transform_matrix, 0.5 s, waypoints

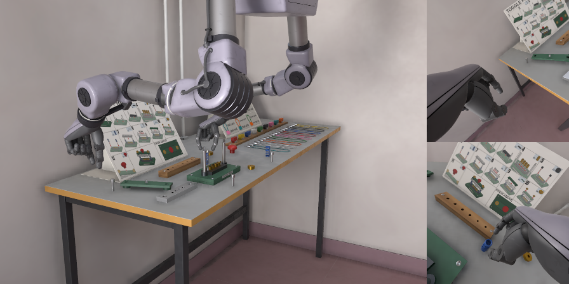R 415 -375 68, -3 17 -98, 99 17 0, 20, tips 15 22 124, 23 71 126, 5 43 74, -11 40 66, -27 38 59. L 354 300 181, -4 -14 -99, -97 26 0, 15, tips 15 -25 124, 22 -67 126, 5 -44 74, -11 -40 66, -27 -38 59. Base. Camera -474 1121 496, 49 -84 -23, -87 -50 0
right matrix: -0.163 0.986 -0.028 0.415 0.971 0.166 0.173 -0.375 0.175 0.001 -0.985 0.068; gripper: 0.020; thumb: 0.015 0.022 0.124; index: 0.023 0.071 0.126; middle: 0.005 0.043 0.074; ring: -0.011 0.040 0.066; little: -0.027 0.038 0.059
left matrix: -0.254 -0.967 -0.035 0.354 -0.957 0.256 -0.136 0.300 0.141 -0.001 -0.990 0.181; gripper: 0.015; thumb: 0.015 -0.025 0.124; index: 0.022 -0.067 0.126; middle: 0.005 -0.044 0.074; ring: -0.011 -0.040 0.066; little: -0.027 -0.038 0.059
base: 0.000 0.000 0.000

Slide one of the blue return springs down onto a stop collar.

right matrix: -0.163 0.986 -0.028 0.414 0.971 0.165 0.174 -0.367 0.176 0.001 -0.984 0.045; gripper: 0.019; index: 0.023 0.070 0.126; ring: -0.012 0.040 0.065
left matrix: -0.254 -0.967 -0.035 0.354 -0.957 0.256 -0.136 0.301 0.141 -0.001 -0.990 0.181; thumb: 0.015 -0.026 0.124; index: 0.023 -0.067 0.126
